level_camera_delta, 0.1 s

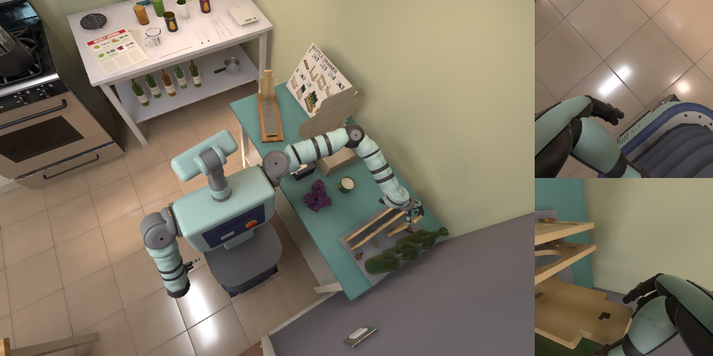R 674 1022 313, 39 71 -59, 84 0 54, 46, tips 13 -1 105, 13 79 106, 5 37 63. L -356 1568 196, 61 62 49, 56 -78 28, 81, tips 13 10 103, 18 -89 104, 3 -90 105. Base. Camera 2036, 4 90 43, 100 -4 0

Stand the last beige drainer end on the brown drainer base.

R501503498500500500501t500500500i500501500m500500500 L500500500500500500500t500500500i500500500m500500500 B500500500
